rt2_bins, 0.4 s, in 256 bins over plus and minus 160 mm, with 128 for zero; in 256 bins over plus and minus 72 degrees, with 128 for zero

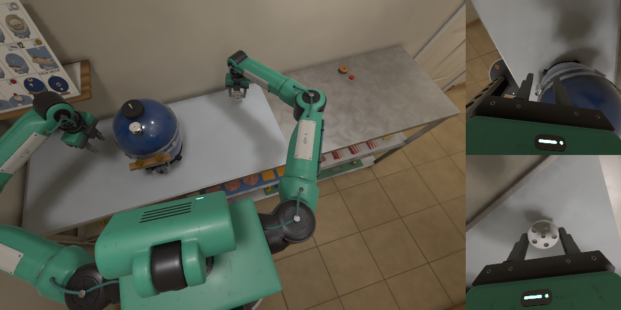R 748 -310 59, 1 0 -100, -38 -92 0, 61. L 528 283 251, -1 1 -100, 88 -47 -1, 40. Base. Camera 44 -85 940, 40 -11 -91, -28 -96 -1

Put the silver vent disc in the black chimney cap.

0 96 167 188 129 128 137 137 128 128 128 128 128 128 162 128 128 128
